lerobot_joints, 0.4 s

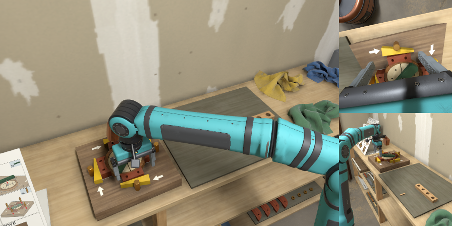R joints -65 5 91 0 83 45, 338 593 984, 0 0 -100, -34 94 0, 110. Camera -212 537 1710, 74 -8 -67, -11 -99 -1
{"j1.pos": -64.9, "j2.pos": 5.5, "j3.pos": 91.1, "j4.pos": 0.1, "j5.pos": 83.3, "j6.pos": 44.8, "grip.pos": 100}

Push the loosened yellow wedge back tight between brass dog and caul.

{"j1.pos": -57.5, "j2.pos": 6.1, "j3.pos": 88.8, "j4.pos": -0.3, "j5.pos": 84.8, "j6.pos": -4.0, "grip.pos": 100}
